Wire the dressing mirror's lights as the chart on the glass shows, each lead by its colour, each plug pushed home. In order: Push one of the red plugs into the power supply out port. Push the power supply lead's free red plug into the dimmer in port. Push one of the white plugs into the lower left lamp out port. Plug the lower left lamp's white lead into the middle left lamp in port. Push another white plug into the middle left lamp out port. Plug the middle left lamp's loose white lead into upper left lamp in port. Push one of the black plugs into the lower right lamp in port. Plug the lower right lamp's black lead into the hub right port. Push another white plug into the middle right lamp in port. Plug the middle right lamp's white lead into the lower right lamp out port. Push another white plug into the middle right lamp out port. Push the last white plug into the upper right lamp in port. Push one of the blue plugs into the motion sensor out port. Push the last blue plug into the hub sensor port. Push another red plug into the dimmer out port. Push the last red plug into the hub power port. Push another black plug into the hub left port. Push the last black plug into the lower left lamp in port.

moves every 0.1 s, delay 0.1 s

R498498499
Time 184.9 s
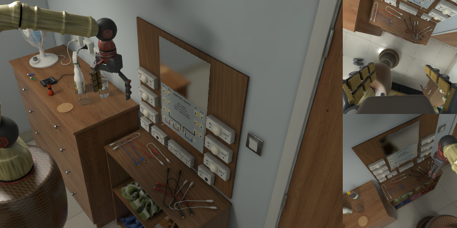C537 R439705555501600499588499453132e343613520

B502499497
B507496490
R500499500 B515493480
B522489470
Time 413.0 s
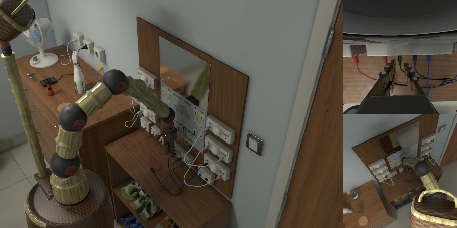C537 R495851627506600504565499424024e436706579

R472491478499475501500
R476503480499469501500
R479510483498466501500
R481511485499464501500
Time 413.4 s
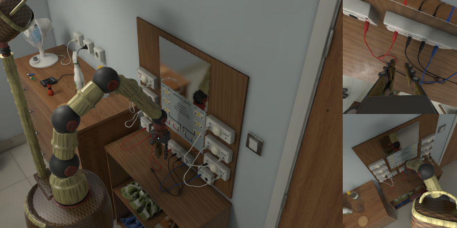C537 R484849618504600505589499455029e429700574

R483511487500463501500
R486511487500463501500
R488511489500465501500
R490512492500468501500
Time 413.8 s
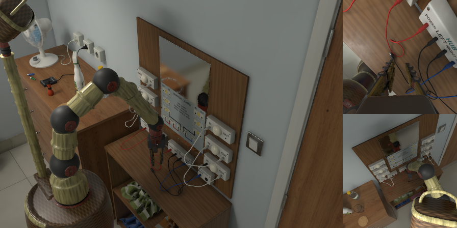C537 R477854613500600505600500508030e429700572

R491515493501474501500
R493516495501481501500
R495516496500489500500
R497514497
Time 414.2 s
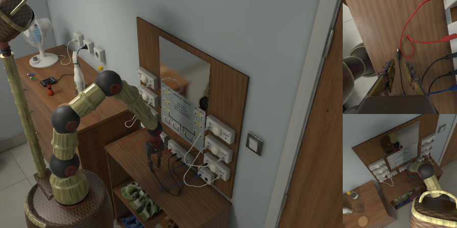C537 R474861611497600505591501542030e431704573

R499508498
hold
hold
hold
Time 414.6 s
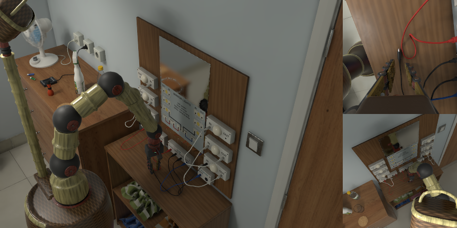C537 R473865611497600504590501543030e433706575

hold
R499506499501500500490
R498514500
R498516499
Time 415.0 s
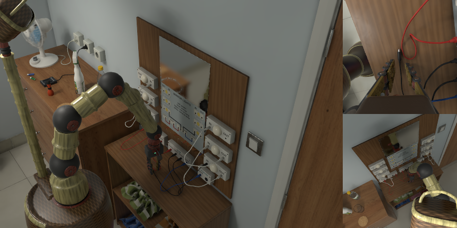C537 R473867611497600505590500543030e434707575

R499511500501499500500
R499506502
R497502504
R496500506
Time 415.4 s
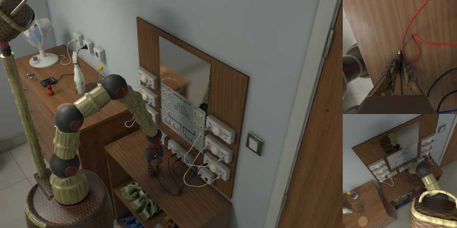C537 R473872612497600506590500544020e436711577

R496500505
R498500503
hold
hold
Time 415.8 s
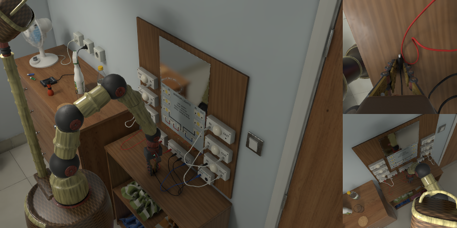C537 R472872614497600505590500544020e436711579

R500500499501500500480
hold
hold
hold
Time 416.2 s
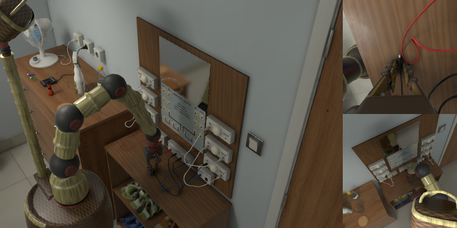C537 R472872614497600506590500544020e436711579

hold
hold
hold
hold
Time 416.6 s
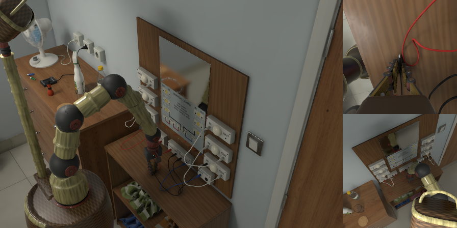C537 R471872614497600506590500544011e436711579

hold
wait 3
R499487500
R498475503500501500500
R494464507502505502500
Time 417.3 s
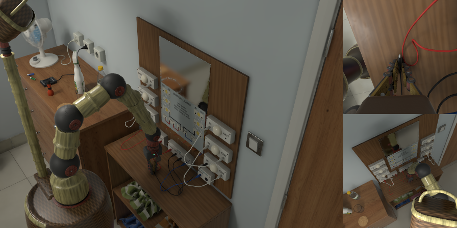C537 R471869615497600506590500544011e435710578

R491461510504511505500
R490464512507518508500
R491471513508523511500
R492476513509526514500
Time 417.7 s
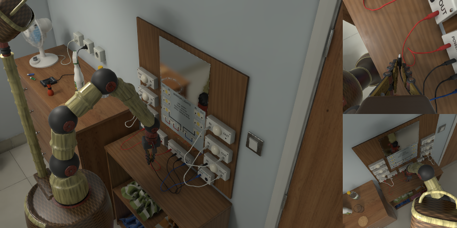C537 R467853620490598516598506521011e427700571

R493478513509527516500
R492478513508527517500
R492478514507527518500
R492479515506526519500
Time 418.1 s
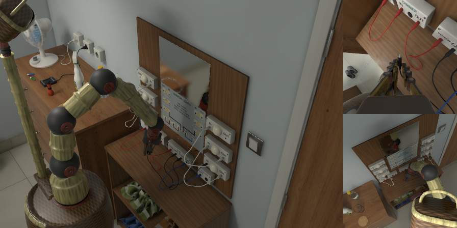C537 R464845625479593531596526488011e427698568

R492480516506525520500
R493480518505524521500
R493481518504523522500
R493482521503521522500
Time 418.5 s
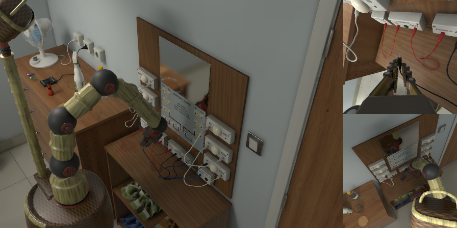C537 R461837633468582547574553458011e429698566

R492482524503519521500
R493482528502513515500
R493485529501507509500
R495489525501503504500
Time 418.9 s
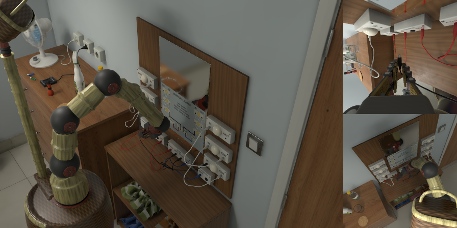C537 R458830644461572558547570446011e431699568

R497492518
R498495508
R499498501
hold
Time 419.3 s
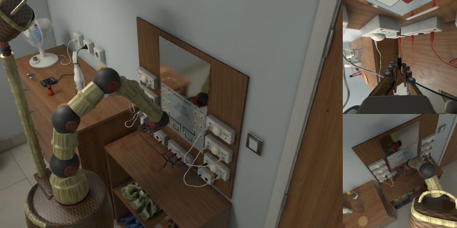C537 R457828651460570559545571445011e431699571

hold
hold
R499497506
R499496513
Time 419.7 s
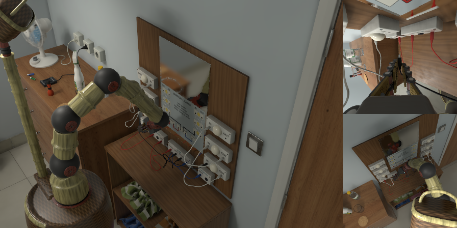C537 R457828651460570559544571445011e431699571

R499497516
R500498516500501500500
R501498516
R503498515
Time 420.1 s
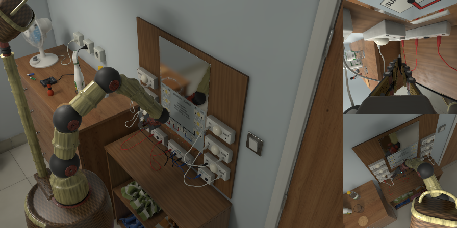C537 R457828659460571559544571445011e431700574

R505499515
R506499514
R508499512
R509499509
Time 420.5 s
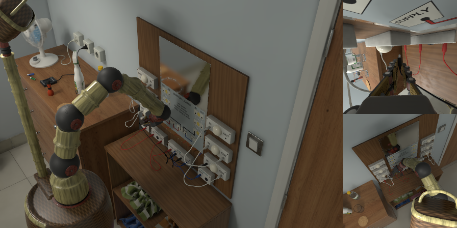C537 R459828666460571559544571445011e432703578

R506499504
hold
hold
hold
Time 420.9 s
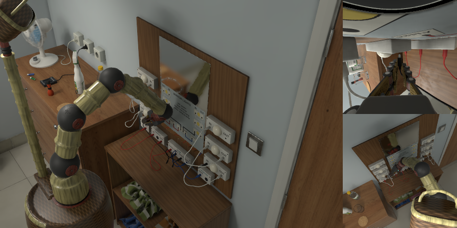C537 R461828668460570559544571445011e434704580

hold
hold
R501498500
R503498501500499500500
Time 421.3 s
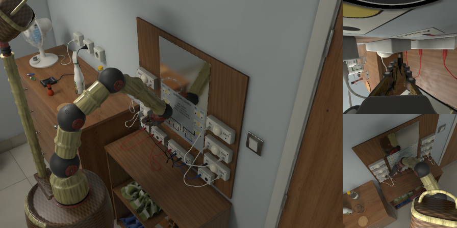C537 R461828668461571559544571445011e434704580

R504498501
R504498502
R503498502
R503498502
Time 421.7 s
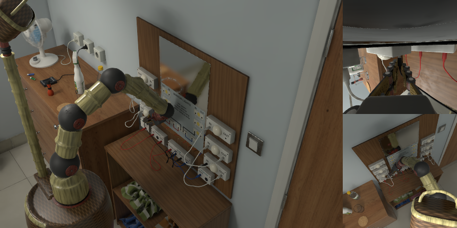C537 R463828669460571558545571445011e435705580

R504498502
R505498502
R506497503501501499500
R507497503
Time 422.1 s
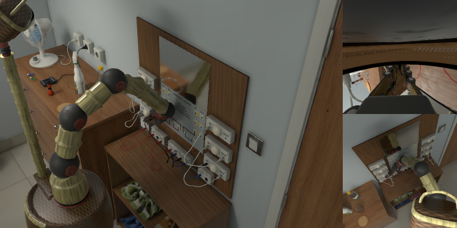C537 R464828670459571558545571445011e436706581

R507497504
R508497504
R508497504
hold
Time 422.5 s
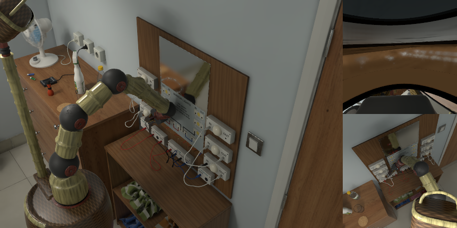C537 R465828671459571558545571445011e437707582

hold
R503498501501501499500
R501498499500500500500
R500498499
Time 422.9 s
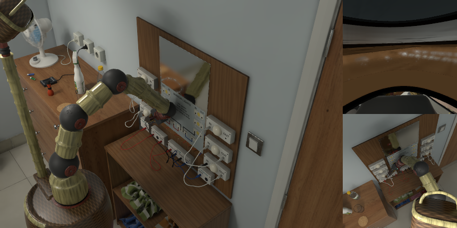C537 R465828671459570558545571446011e437707582

R499499498500500500513
hold
hold
hold
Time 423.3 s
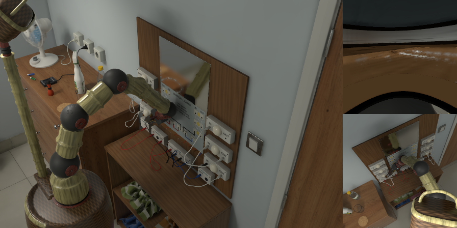C537 R465828671459570558545571446012e437707582

hold
hold
R500496497
R502490490
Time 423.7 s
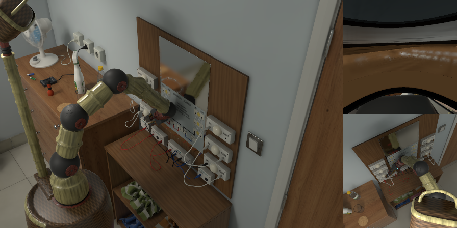C537 R465828671459570558545571446024e437707582

R503483480
R500476467
R495472457
R488473452498500498500
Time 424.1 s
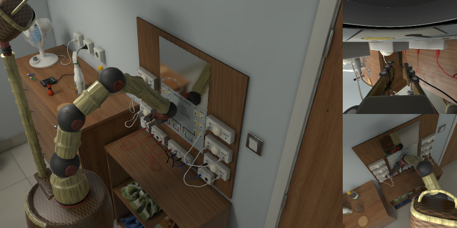C537 R466821661459570558545571446024e434701576

R481477452495500497500
R474481457489499493500
R471485461484499490540
R467487465482499488540
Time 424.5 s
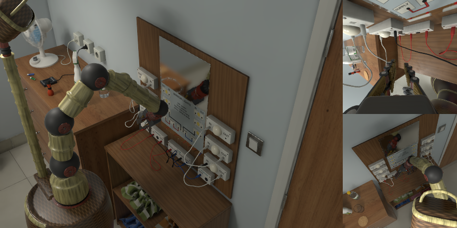C537 R457812641465579551550561439024e420689563

R465489467481499488540
R464490470482499488540
R464492474484499489540
R466493478488500493540
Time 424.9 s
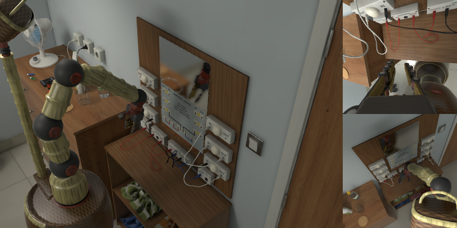C537 R442808628481594529559534427031e399679552

R469494482492500496540
R475496486496499498540
R481496490498499500540
R490497494499500501540
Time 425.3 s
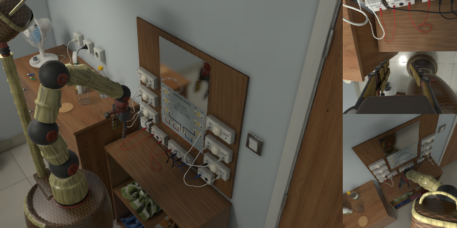C537 R430807622487597519561523424065e388676544

R497499497500500501540
R500499499500500501540
R500498499500500500540
R499498499500500500536
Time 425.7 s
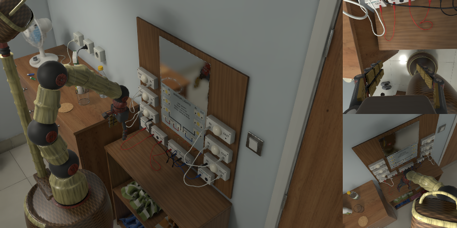C537 R428807621486597519560523424101e387675543

hold
hold
hold
R512494499501500500460
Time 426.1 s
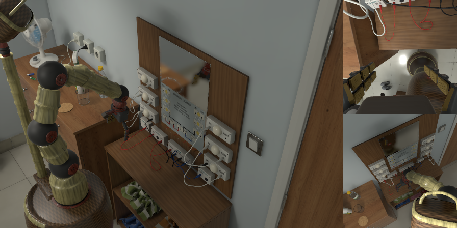C537 R428807621486597519560523424132e387675543

R525490499501500500460
R537485502501500501460
R542483506503500502460
R541483511508500505460
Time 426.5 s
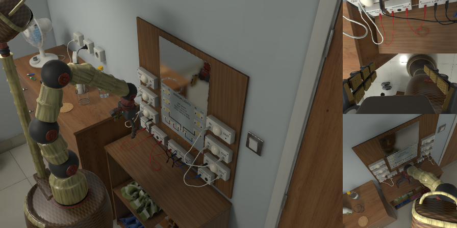C537 R440802622485597521560525424127e390675545

R537483514513501509460
R533483518516501511460
R530484521518501511460
R527485526518502512460
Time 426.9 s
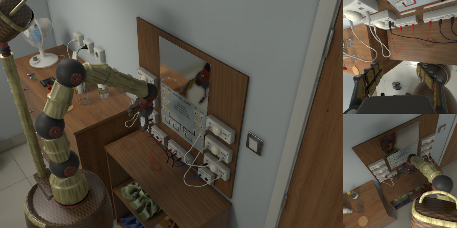C537 R457795630470586542553551433088e405679552

R524486529518502512460
R521489533518501512460
R517492535518501512460
R513496539515501510500
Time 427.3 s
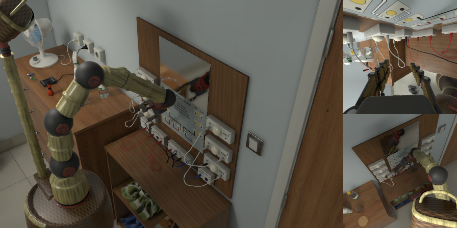C537 R466790642459569559543572446056e417684556

R509500542510501507500
R503504540506501503500
R497507534
R493507524
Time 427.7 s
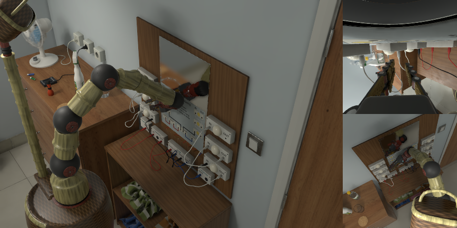C537 R470792660453557567536582455030e429691565

R493506515
R495503506
hold
hold
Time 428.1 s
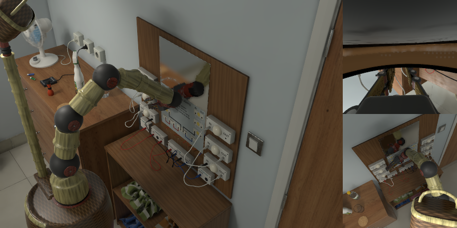C537 R468794666454557568536582456030e430694569

hold
R499499499
hold
R499499498
R499499498
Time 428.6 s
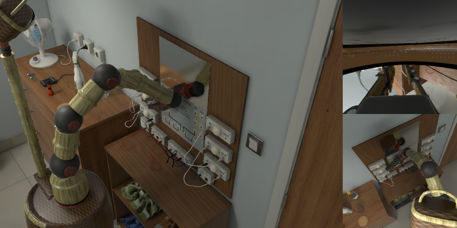C537 R468794666454557568536582456030e430694569

hold
hold
R496504504500500500492
R493509509499500500500
R492510511
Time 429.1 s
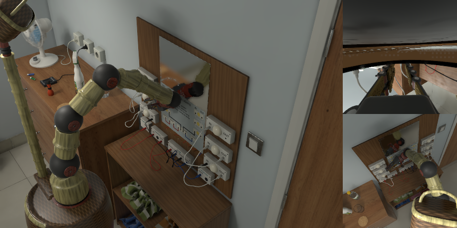C537 R467796667454557568536582455030e430694570

R493507509
R496503503
R498499499
hold
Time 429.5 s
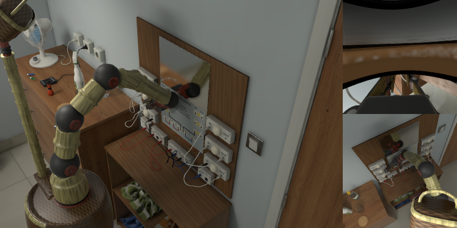C537 R465799671454558567536582455022e431696573

R500498498500500500478
hold
hold
hold
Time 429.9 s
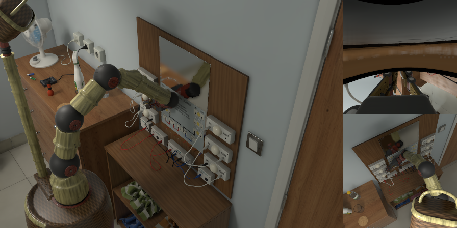C537 R465799671454558567536582455012e431696573

hold
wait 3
R500498499
R501498500
R502498500
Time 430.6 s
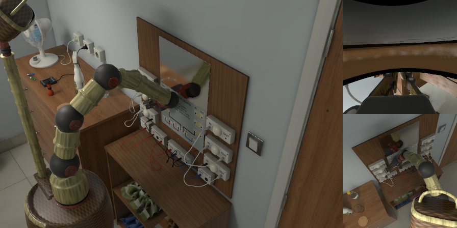C537 R465799671454558567536582455011e431696573

R503498501501501500500
R505498502
hold
hold
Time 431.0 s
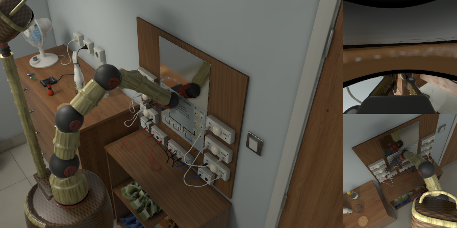C537 R465799671453557567535582455010e431696573

R502498501
R500498499500501500513
hold
hold
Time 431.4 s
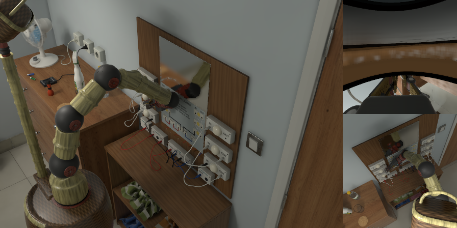C537 R465799671453557567535582455010e431696573

hold
R500498499
R499498498
hold
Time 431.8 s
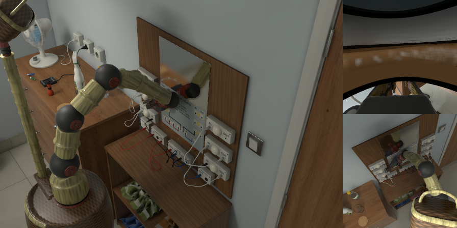C537 R465799671453557567535582455019e431696573

hold
R500497497
R504492488
R508486477500500499506
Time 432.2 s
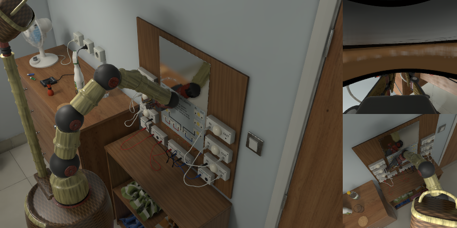C537 R465799670454557568535582455024e431696573

R513486464497500496500
R515491456492500493500
R514503459484500488500
R510515465477500482500
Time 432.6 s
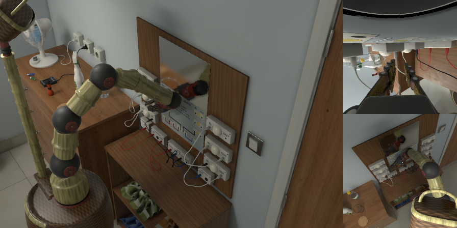C537 R470794657457563565539577450027e427691565

R509520471473500478500
R509520472472500477500
R513519474471499478500
R519519477471499478500
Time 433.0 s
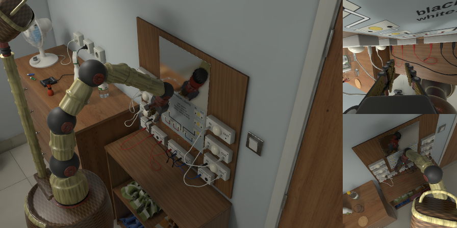C537 R474802643480591537556542428030e418685563

R526523483473500479500
R529528487476500481500
R528537490482499485500
R525545492488499490500
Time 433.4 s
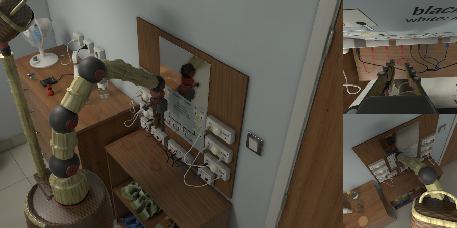C537 R484813635507600499562495421030e418688573

R519549491494500494500
R515549492497500497500
R510542493499500498500
R507535494
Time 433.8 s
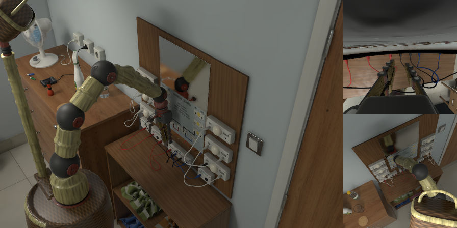C537 R493833633516598487561480423030e427698583

R504525495
R502518496
R502508498
hold
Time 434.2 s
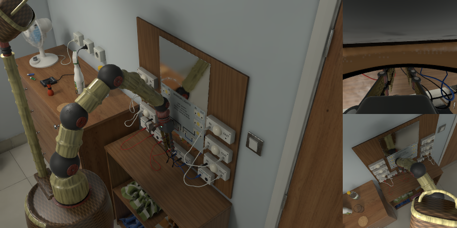C537 R496845631517598487560479423030e432704586

R500499499
R499499499
R500500499500500500492
R501505499
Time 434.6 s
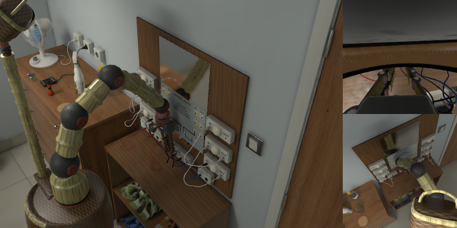C537 R496846631517598487561479423030e432705587

R503512498
R504517497
R503517496
R502514496501500499500
